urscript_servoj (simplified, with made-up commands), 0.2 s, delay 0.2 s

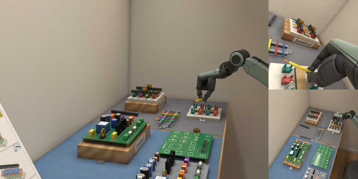R joints 22 3 114 -5 -69 8, 587 -199 935, 18 -7 -98, 85 -49 19, 0, tips 19 46 148, 22 66 150, 8 53 76, -14 51 67. Torso joints 707. Base. Camera 399 1483 1320, 30 -93 -21, -95 -31 2
servoj([0.3777, 0.0481, 1.9896, -0.0884, -1.2068, 0.1411])
rq_move(255)
set_thumb([0.019, 0.046, 0.148])
set_index([0.022, 0.066, 0.150])
set_middle([0.008, 0.053, 0.076])
set_ring([-0.014, 0.051, 0.067])
set_torso([0.707])
set_base([0.000, 0.000, 0.0000])

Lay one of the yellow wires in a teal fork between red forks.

servoj([0.6214, 0.0961, 1.9337, 0.2799, -1.2477, -0.3067])
set_thumb([0.021, 0.059, 0.143])
set_index([0.024, 0.054, 0.145])
set_ring([-0.014, 0.050, 0.068])
